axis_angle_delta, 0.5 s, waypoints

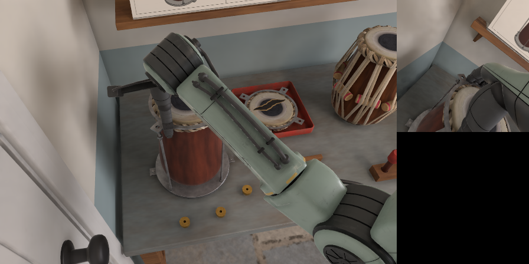R 515 427 273, 4 4 -100, 99 15 5, 115, tips 22 -22 142, 27 125 147, 5 134 146, -16 140 138. Base. Camera 32 329 795, 61 4 -79, 2 -100 -3

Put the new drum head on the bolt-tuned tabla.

position: -0.1 0.0 -0.5; rotation: -0.98 -0.18 0.03 0.2; thumb: -0.5 1.1 0.4; index: 0.1 -0.7 0.2; middle: 0.0 -0.7 0.2; ring: 0.0 -0.5 0.2
base: 0.0 0.0 0.0
